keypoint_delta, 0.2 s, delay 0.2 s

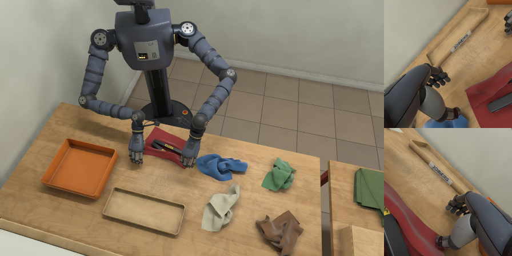R -287 1194 572, -1 97 -25, -5 -25 -97, 61, tips 15 9 124, 21 84 125, 4 84 125, -12 85 122, -28 87 109. L -33 1112 526, 1 100 0, 44 0 90, 60, tips 15 -9 124, 21 -84 125, 4 -84 125, -13 -85 122, -28 -87 109. Base. Camera 1219, -1 85 53, 100 1 0

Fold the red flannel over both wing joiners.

R492502487499501504499499495t499500500i500500500m500500500r500500500l500499500 L500500499498501496502501505t500500500i500500500m500500500r500500500l500500500 B500500500
